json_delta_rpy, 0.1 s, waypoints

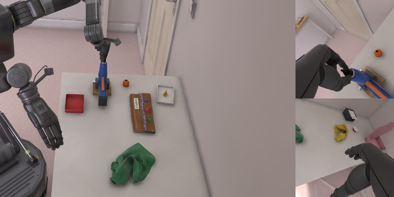R 603 -121 302, 0 0 -100, 100 0 0, 96, tips 15 -12 123, 21 106 124, 4 106 125, -13 107 122, -28 104 102. L 340 432 195, 1 0 -100, 38 -93 0, 4, tips 15 -34 124, 16 -61 126, 6 -45 63, -10 -42 56, -22 -42 51. Base. Camera 1340 -702 1316, -40 63 -66, 77 63 13

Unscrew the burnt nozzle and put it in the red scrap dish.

{"right": {"position": {"x": 0.2, "y": 0.7, "z": -0.5}}, "left": {"position": {"x": 0.0, "y": -0.2, "z": 0.3}, "rotation": {"roll": 0.3, "pitch": 0.4, "yaw": 1.9}, "grip": 0.00, "thumb": {"thumb_x": 1.8, "thumb_y": -14.0, "thumb_z": -4.2}, "index": {"index_x": 2.3, "index_y": 16.7, "index_z": -5.8}, "middle": {"middle_x": 0.0, "middle_y": 0.0, "middle_z": -0.1}, "ring": {"ring_x": -0.2, "ring_y": -0.2, "ring_z": -0.2}, "little": {"little_x": 0.8, "little_y": 0.9, "little_z": 0.6}}, "base": {"forward": 0.3, "left": -0.3, "turn_left": -0.1}}
